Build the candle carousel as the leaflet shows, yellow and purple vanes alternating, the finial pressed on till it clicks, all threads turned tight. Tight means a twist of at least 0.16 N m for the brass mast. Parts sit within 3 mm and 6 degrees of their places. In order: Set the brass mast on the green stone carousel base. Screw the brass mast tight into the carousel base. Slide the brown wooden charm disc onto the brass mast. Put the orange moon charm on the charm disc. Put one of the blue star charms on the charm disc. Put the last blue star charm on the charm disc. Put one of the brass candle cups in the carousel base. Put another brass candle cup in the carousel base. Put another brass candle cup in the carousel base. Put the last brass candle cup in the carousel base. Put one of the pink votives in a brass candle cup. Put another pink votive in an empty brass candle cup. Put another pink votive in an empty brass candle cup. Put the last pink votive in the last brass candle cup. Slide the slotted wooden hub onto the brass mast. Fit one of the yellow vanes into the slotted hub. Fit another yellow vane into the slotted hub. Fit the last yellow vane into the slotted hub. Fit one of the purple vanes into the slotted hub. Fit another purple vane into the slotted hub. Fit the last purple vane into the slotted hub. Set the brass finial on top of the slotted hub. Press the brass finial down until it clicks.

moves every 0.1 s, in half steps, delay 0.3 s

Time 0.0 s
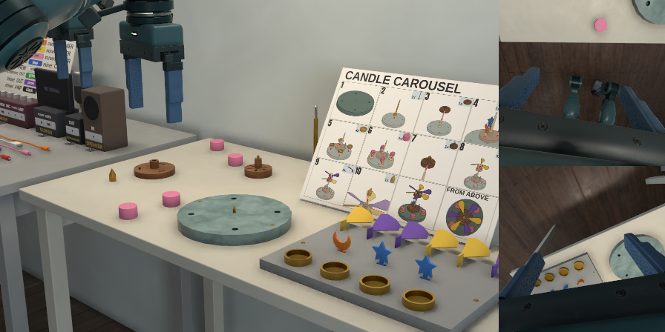C517 R467557499500600499443501582110e437516432 L419559579501600500557499418110e344517573

hold
B503499501
B511497503
B522495505
B533492508
B542490511
B550488513
B557486514
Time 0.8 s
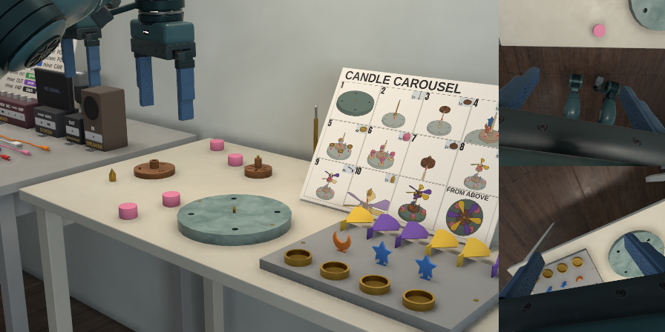C517 R473557502501600499442501582110e442516434 L423558582501600500558499419110e348517575

B562485515
B564485516
B564485517
B563485517
B560486515
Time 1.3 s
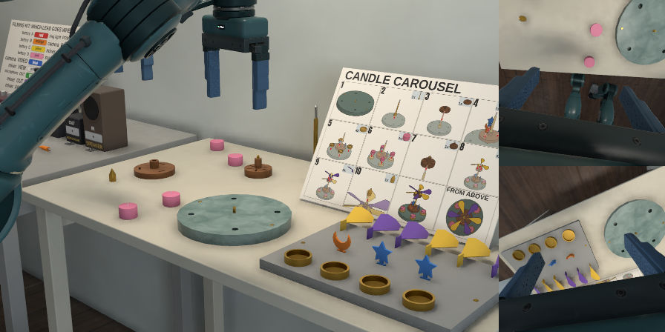C517 R500557521500600499438501578110e470516450 L446559598501600500562499422110e369517586

B556487514
B549488512
B541490511
B531492508
B521495505
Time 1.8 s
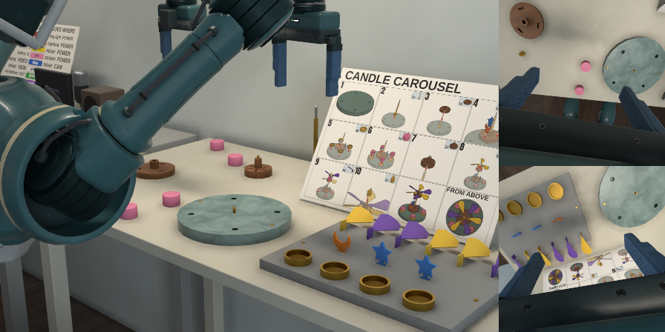C517 R527557543500600499433501575110e503516471 L469559617501600500567499426110e394517601

B510498502
hold
hold
hold
hold
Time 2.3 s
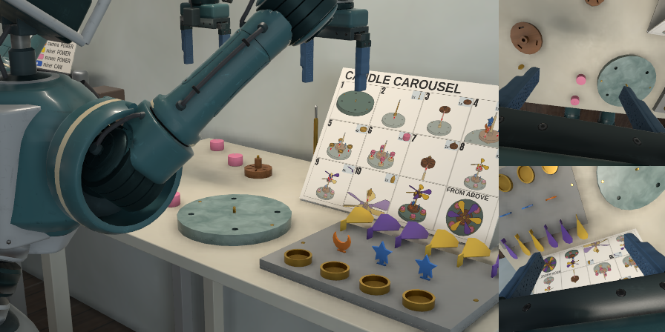C517 R538557552500600499432501573110e517516481 L478559625501600500568499427110e405517608

hold
hold
R512514489 L505490489497488502500
R526532475 L515480475493472507460
R544556458 L538482445486452512460
R558572446 L559490419482438512460
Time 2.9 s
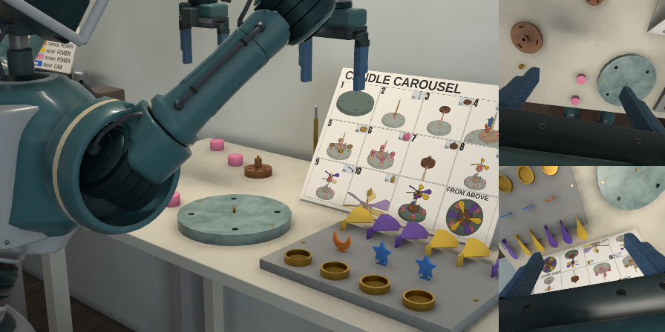C517 R537557552500600499432501573110e517516481 L477559624501600500568499427110e404517608

R565582439e539552444 L575502411478430510460
R562578441e539560447 L584512417475428510460
R549562455e530554458 L588522430473426506460
R533542470 L588526448472426502461
R516520484 L585528469473426496500
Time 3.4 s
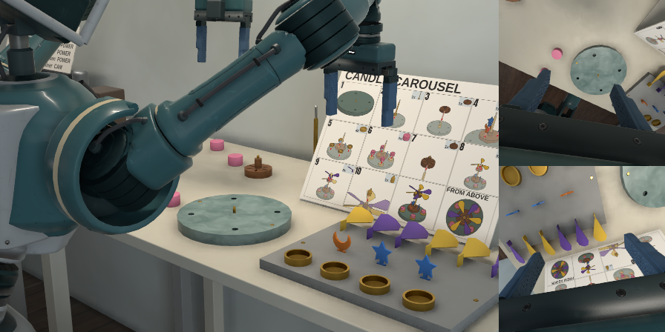C517 R549573540500600499432501573110e525525470 L489555609496599485594499465078e420519601

L586532488474426494500
L584534510476426490500
L581536534477424484500e497518524
L575534558479424480500e485516535
L570536578481424479500e479524543
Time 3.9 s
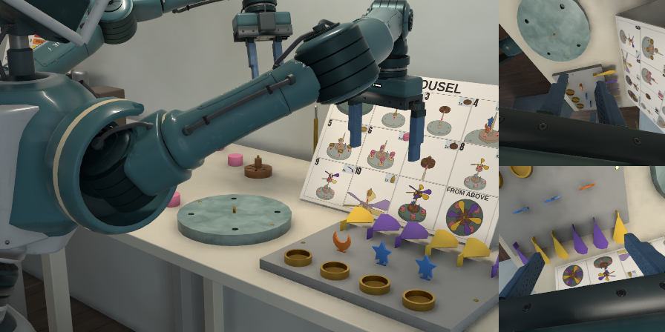C517 R557583533500600499432501573110e529533464 L513562596514592462594500533033e436531596

L565536596484424477500
L556534612488424475500
L544530622492426474500
L533524620496432476500
L520516590498446479500e480510523
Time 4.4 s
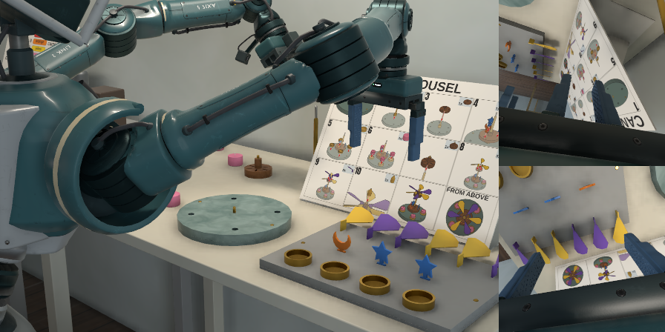C517 R557582533500600499432501573110e529533464 L533572612553578468551500586030e433537604

L509508552502462484500e477498520
L502500525503480491500e485494510
Le495496503
hold
hold
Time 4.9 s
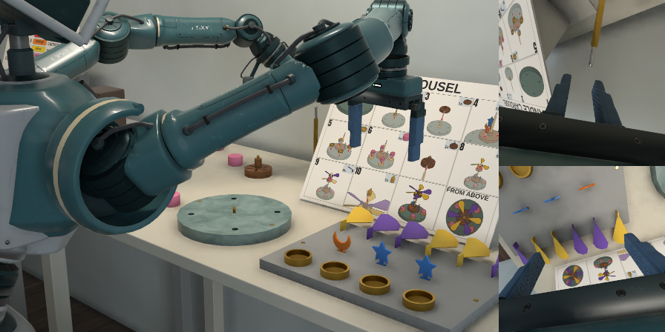C517 R557583533500600499432501573110e529533464 L540578637576565500499501600030e428541610

L500512500
L500522500
L500536500
L499542498
L499546498
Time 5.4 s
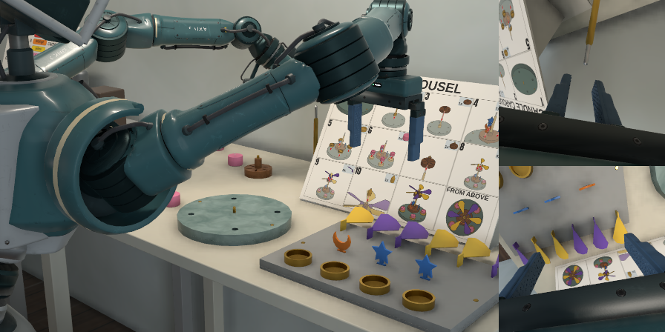C517 R557582533500600499432501573110e529533464 L541578638577563503496500600030e427541610

L499546498
L500544500
L500540500
L499530498
L499520498
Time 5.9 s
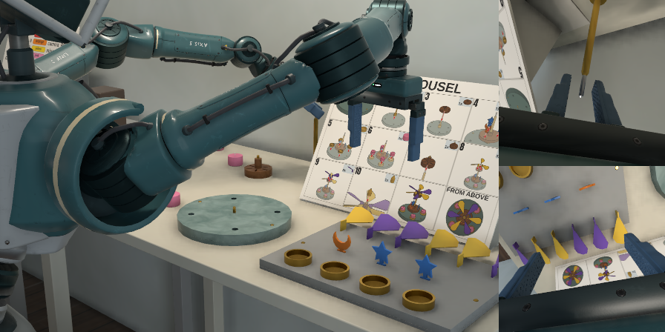C517 R557583533500600499432501573110e529533464 L540589638577563503496500600030e427544613

L500512500
L500508500
hold
hold
L500500500500500500470
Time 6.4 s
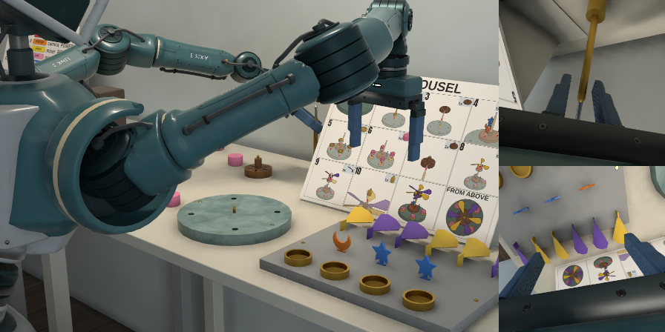C517 R557583533500600499432501573110e529533464 L540596637577564503496500600030e427548614

hold
hold
hold
hold
hold
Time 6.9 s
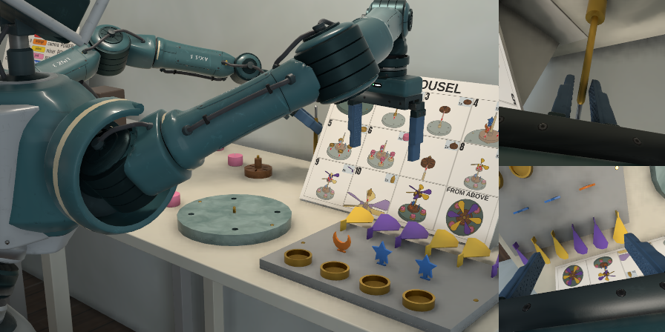C517 R557583533500600499432501573110e529533464 L540597637577563503496500600017e427548614

L500500500
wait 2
L498482497
L493464490500502500500
L478452467500506500500
L461454439500510500500
L447464418500510500500
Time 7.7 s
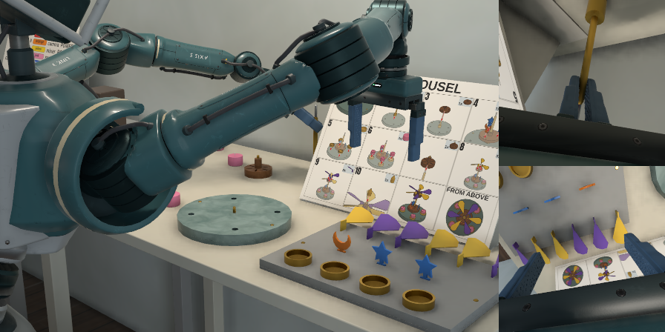C517 R557583533500600499432501573110e529533464 L540595637577564503496500600009e427547614

L436474403500510500500
L432484396500510500500e445418477
L432490396500510500500e454424468
L432496396500512500500e460432462
L432498396500512500500e465436456
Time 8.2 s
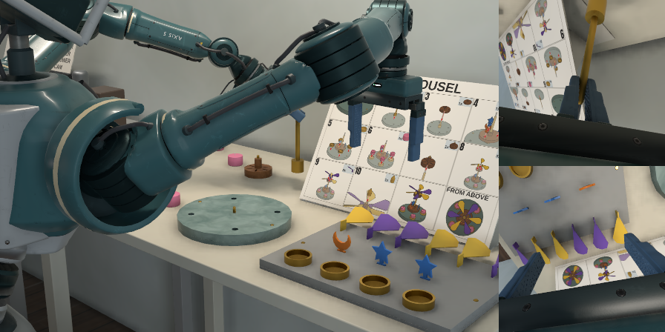C517 R557583533500600499432501573110e529533464 L527586617577563497504500600009e415530613

L432500396500510500500
L434500395498510501500
L436504398498510501500
L440506408500512500500
L453504428500510500500
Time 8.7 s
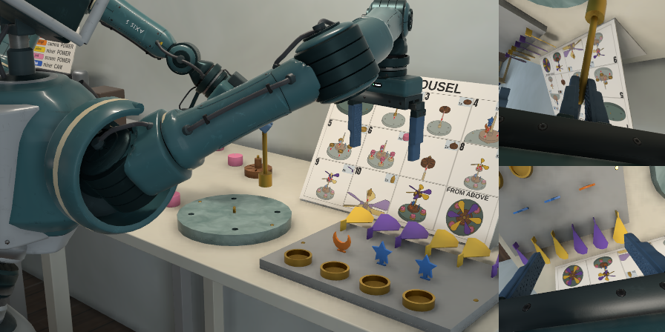C517 R557583533500600499432501573110e529533464 L508585589577563490513500599009e404511602

L470502453500508500500
L486502476
hold
L500498500500502500500
hold
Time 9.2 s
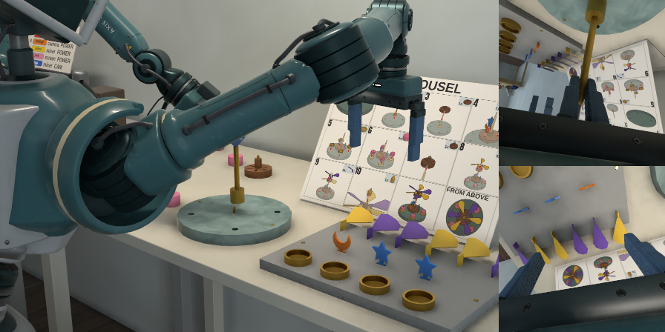C517 R557583533500600499432501573110e529533464 L496586571576563484521500598009e400501590

hold
L500500500
L497504499
L494508502
L494508502
L496508501
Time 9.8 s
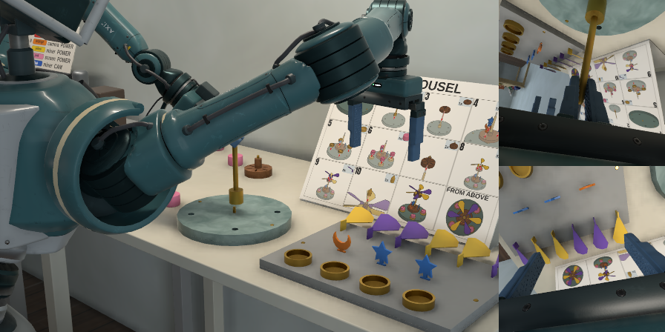C517 R557583533500600499432501573110e529533464 L496586570575563483522500597009e399502590

L497510499
L500512500
L500512500
L500510500
L500506500
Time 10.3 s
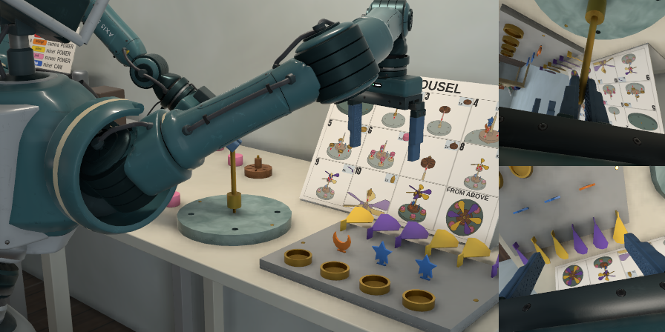C517 R557583533500600499432501573110e529533464 L495589570576563483522500598009e400502590

L497504499
hold
hold
L500500500
hold
hold
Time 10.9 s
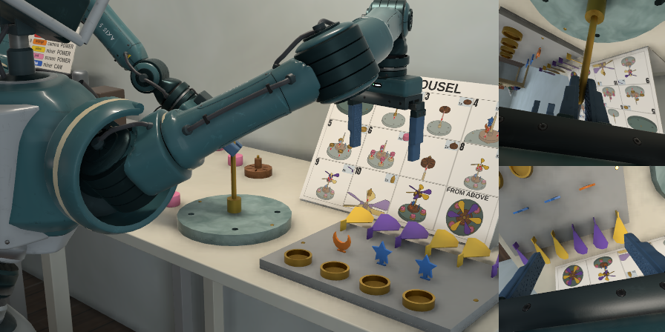C517 R557583533500600499432501573110e529533464 L495591571576563483522500598009e402502590

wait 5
L500500500500500500512
hold
hold
hold
L500500500502494506500
L498504501504470527500
L496508501504446545500
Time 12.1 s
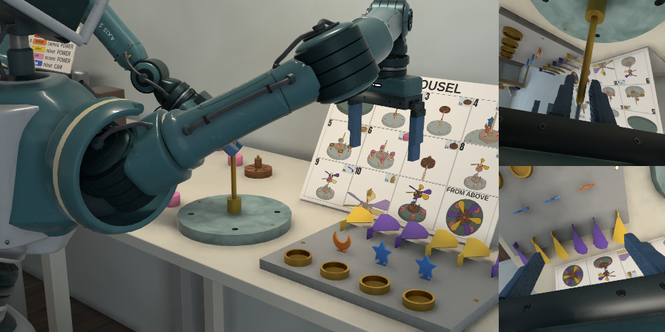C517 R557583533500600499432501573110e529533464 L495591571576563483522500598021e402502590

L493508500500432553500
L491506501493428558500e546500396
L492504503483428557500e551520475
L492504503477428555500e557532538
L491504501470428552500e559542576
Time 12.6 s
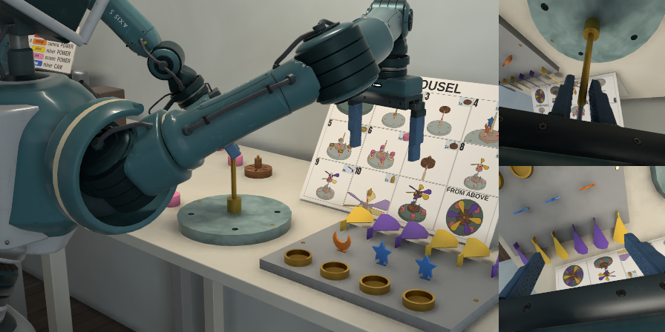C517 R557582533500600499432501573110e529533464 L494592571551585509481501598021e408496564

L493502500467428544500e552550588
L494502502476426526500e532538568
L497502502491426508500e511520538
L497500499498426501500e501508523
L500500500500426500500e499508520
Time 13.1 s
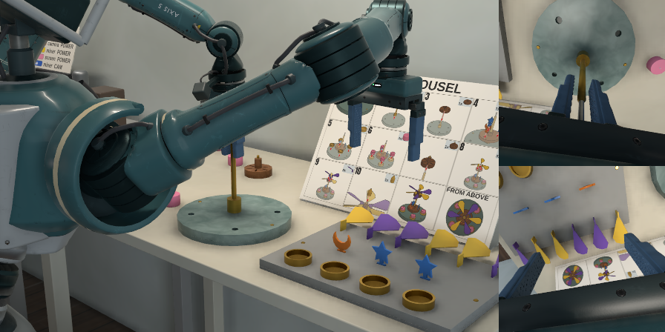C517 R557583533500600499432501573110e529533464 L493593571503600501423501564021e423505572

L501500502500428500500e499508520
L500500500500426500500e499510520
L500500500500426500500e500508522
L500500500500426500500e500510522
L500502500500426500500e501510519
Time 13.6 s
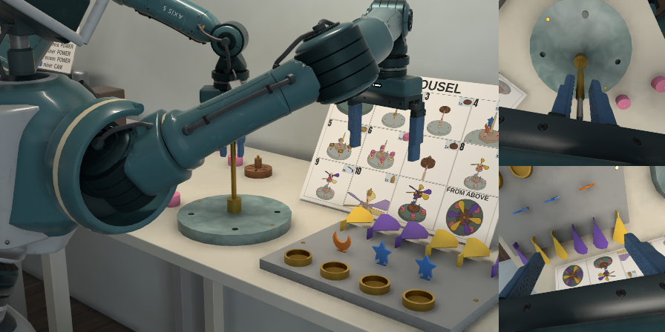C517 R557583533500600499432501573110e529533464 L492593571501600500400501501021e424508580

L500500500500430500500
L500500500500456500500
L500500500500484500500e501500497
hold
L500500500500500500500
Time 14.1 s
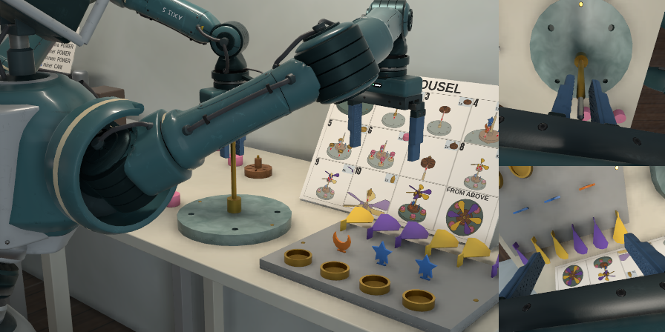C517 R557583533500600499432501573110e529533464 L492593571501600500420500440021e424510584

L500498500500500500478
L502500499
L504500499500504500500
L502500499501522502500
L501500497500546500500
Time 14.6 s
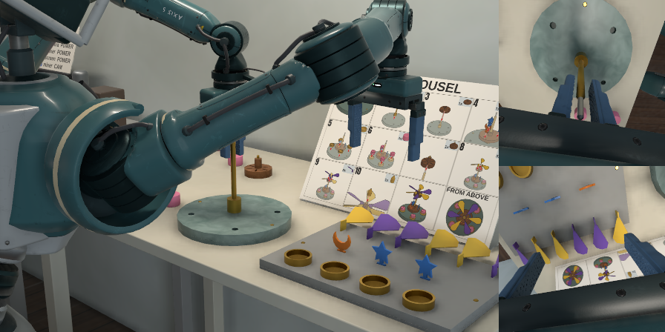C517 R557583533500600499432501573110e529533464 L492593571501600500422500437017e424510584

L501500497500578500500
L501502497500604500500
L499502498500616500500
L499502498500620500500
L499502498498620501500
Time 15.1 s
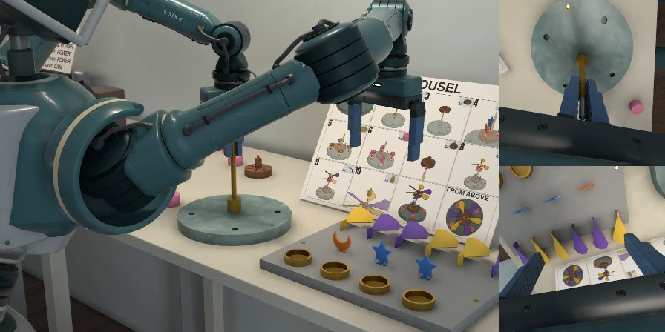C517 R557583533500600499432501573110e529533464 L493593571501600500403501475010e424512587

L499502498498620501500
L499502498499618503500
L498502501501618502500e505528525
L498502501499618503500
L498502501501618502500
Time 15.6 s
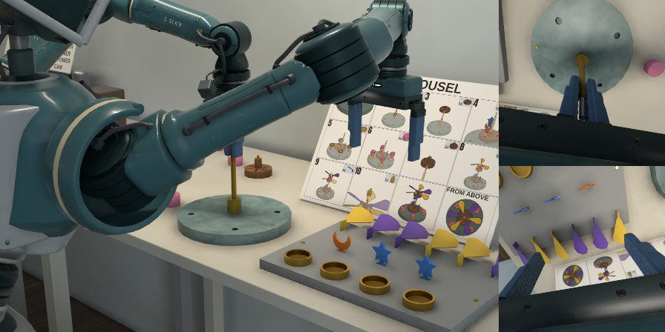C517 R557583533500600499432501573110e529533464 L493593571501600500434500575010e424520598

L498502501501616502500
L498502501501616502500e504526517
L498502504501618502500
L498502504501618502500
L498502504501618502500
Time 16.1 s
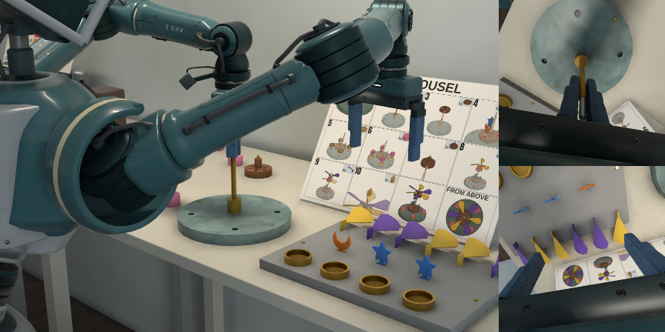C517 R557583533500600499432501573110e529533464 L493593570501600500537500593010e426529604

L498502504501616502500e505524511
L499502506501616502500
L501502504501618502500
L501502504501616502500
L501502504499612503500e502518506
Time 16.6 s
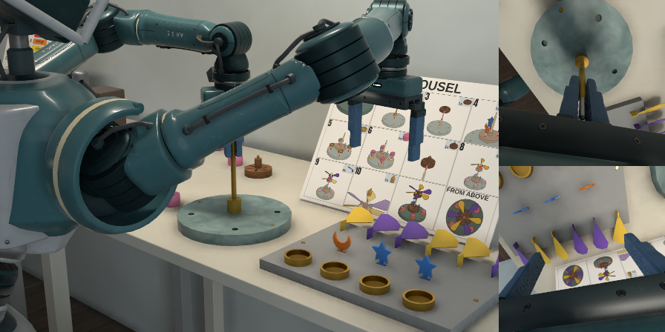C517 R557582533500600499432501573110e529533464 L493593570501600500600499509010e427536608

L501502504499588503500
L501502504501558502500
L501502504501542502500
L501502504501538502500
L501502504501538502500
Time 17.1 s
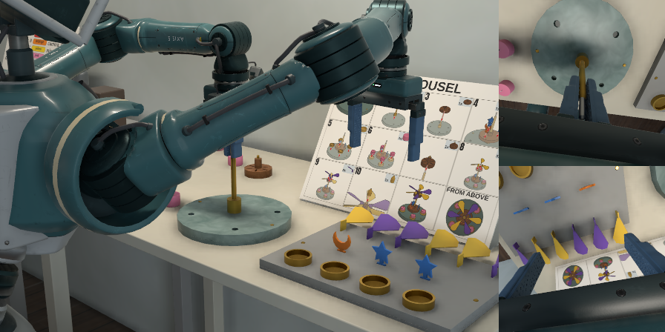C517 R557583533500600499432501573110e529533464 L493593570501600500566499424010e428541610

L501502504501540502500
L501502504501546502500
L501502504501550502500
L501502504501534502500
hold
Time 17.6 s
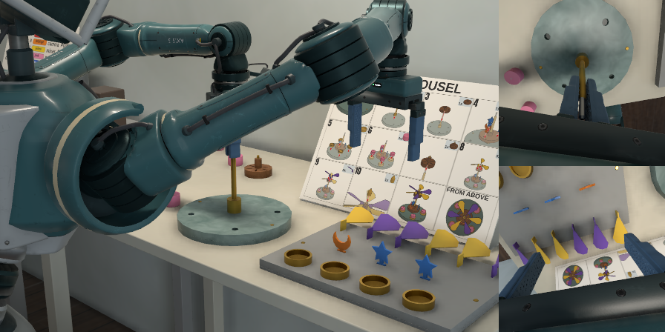C517 R557582533500600499432501573110e529533464 L493593570501600500533499405010e429544611

hold
L500500500500500500500
hold
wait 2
L501502502501452502510
L501502502501408502507
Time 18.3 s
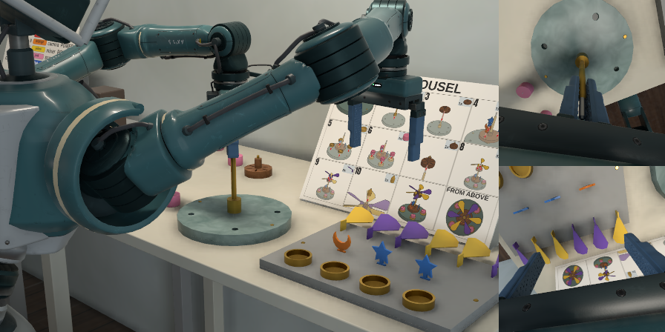C517 R557583533500600499432501573110e529533464 L493593570501600500512499401010e429545611

L501502504500410500500
L501502504500426500500
L501502502502416499500e496478493
L501500497502396499500
L499500498500386500500
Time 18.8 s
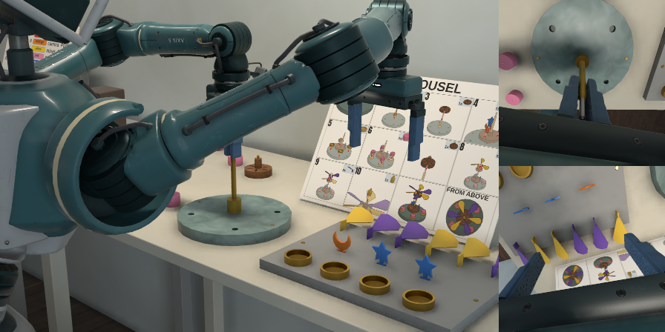C517 R557583533500600499432501573110e529533464 L493593571501600500562499421015e429543611

L500500500500384500500
L500500500500384500500
L500498500501386497500e493472490
L500500500501386497500
L500500500499384498500
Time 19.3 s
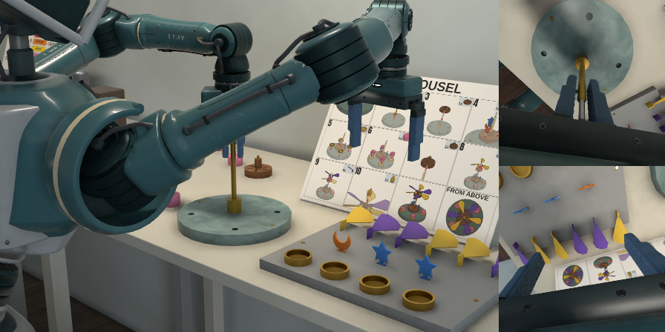C517 R557583533500600499432501573110e529533464 L493594570500600500600500508017e428538609

L500500500500384500500e495474486
L500500500500384500500
L502498499499384498500
L500500500499384498500e494468480
L500500500500386500500
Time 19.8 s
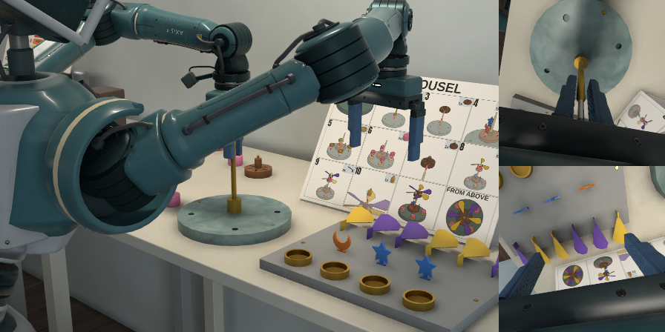C517 R557583533500600499432501573110e529533464 L493594571500600500530500595017e426530605

L499498498502386499500
L500500500502384499500
L500500500500386500500
L500498500500384500500e496468469
L499500498500386500500
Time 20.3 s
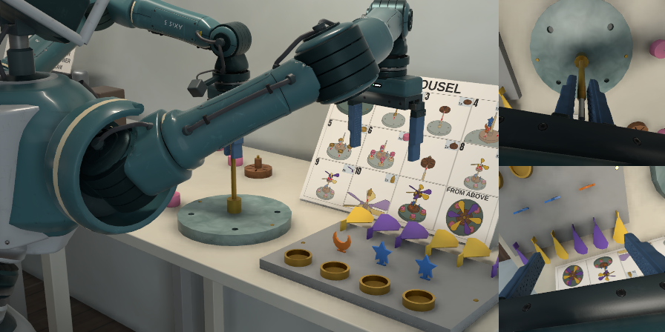C517 R557583533500600499432501573110e529533464 L493593571501600500438500578017e425523601

L499500498500384500500
L500500500500384500500
L500498500500384500500e498470455
L501500497500390500500
L502500499502410499500
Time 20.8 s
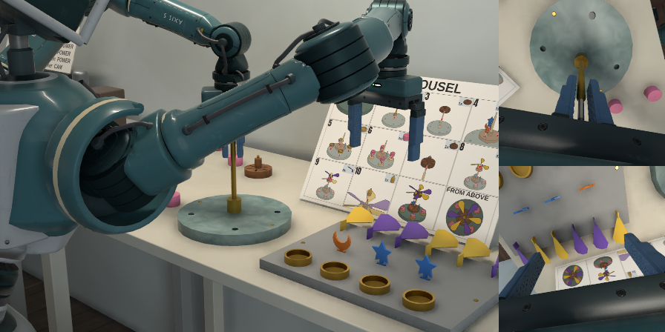C517 R557583533500600499432501573110e529533464 L493594571500600500402500482017e424516593

L500500500500434500500
L498500501500464500500
L500500500
hold
hold
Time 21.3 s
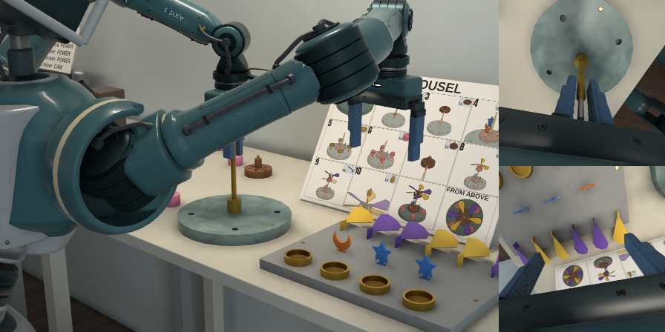C517 R557583533500600499432501573110e529533464 L493594571500600500446500416017e424510582

L500500500500502500483
L500500500499504498500
L500500500499524498500
L497500499500550500500
L497500499500580500500
L498500501501604502500
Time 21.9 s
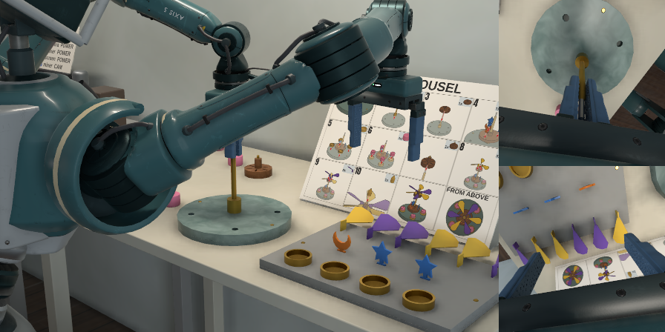C517 R557583533500600499432501573110e529533464 L493594571501600500447501415010e424509582

L498500501501614502500
L498500501500616500500
L498500501500616500500
L498500501498614501500
L498500501498614501500
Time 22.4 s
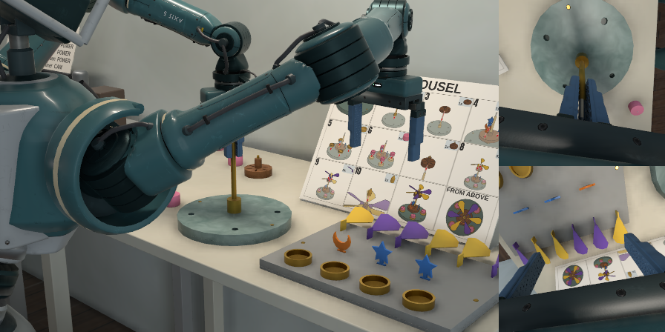C517 R557583533500600499432501573110e529533464 L493594571501600500403501476010e424514591

L498500501500614500500e505528525
L499500503501614502500
L501500502501616502500
L499502503501616502500
L499502503501614502500
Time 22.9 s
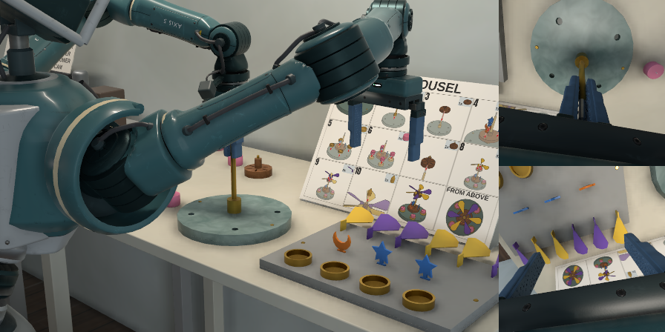C517 R557583533500600499432501573110e529533464 L493594570501600500433501574010e425522600

L499502503501614502500e506524513
L499502503501614502500
L501502502501616502500
L501502502501616502500
L499502503501614502500
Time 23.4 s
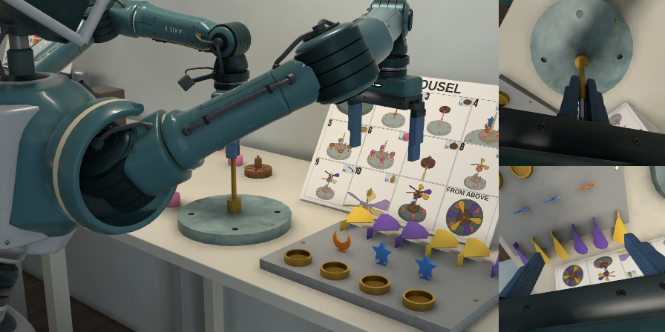C517 R557583533500600499432501573110e529533464 L493593570501600499533500595010e426531606

L499502503501614502500e504518507
L498502501501614502500
L498502501501616502500
L498502501501616502500
L498502501501614502500
